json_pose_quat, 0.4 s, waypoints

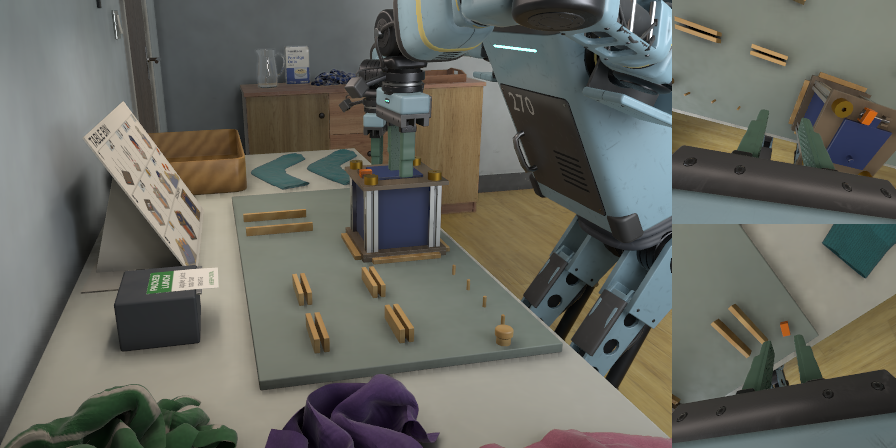R 321 -374 89, 0 0 -100, -41 -91 0, 26. L 415 142 203, 1 -1 -100, 9 -100 1, 38. Base. Camera 705 1114 449, -17 -93 -32, -98 19 -2
{"right": {"position": [0.321, -0.374, 0.089], "rotation": [0.001, 0.977, -0.211, 0.002], "gripper": 0.026}, "left": {"position": [0.415, 0.142, 0.203], "rotation": [0.005, 0.999, 0.043, 0.003], "gripper": 0.038}, "base": [0.000, 0.000, 0.000]}

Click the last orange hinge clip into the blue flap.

{"right": {"position": [0.318, -0.374, 0.079]}, "left": {"position": [0.379, 0.288, 0.199], "rotation": [0.000, 0.996, 0.093, -0.001]}}
